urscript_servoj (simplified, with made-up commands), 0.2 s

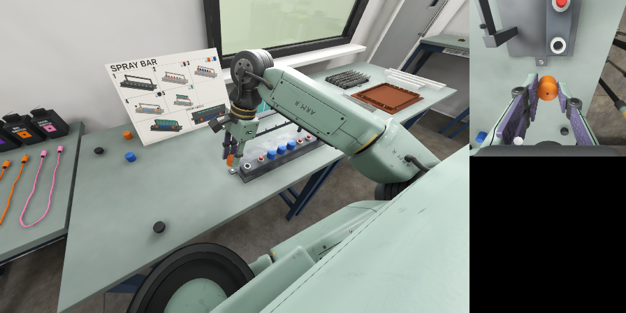R joints 104 102 -65 121 -56 99 -64, 504 -194 94, 1 20 -98, -100 2 0, 28. Torso joints 585. Base. Camera 224 -39 453, 58 -34 -74, -50 -87 0
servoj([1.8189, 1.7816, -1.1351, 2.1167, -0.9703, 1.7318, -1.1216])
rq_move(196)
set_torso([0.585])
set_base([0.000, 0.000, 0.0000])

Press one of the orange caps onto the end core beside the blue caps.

servoj([1.8920, 1.8072, -1.1866, 1.9903, -0.9592, 1.7568, -1.3159])
rq_move(223)
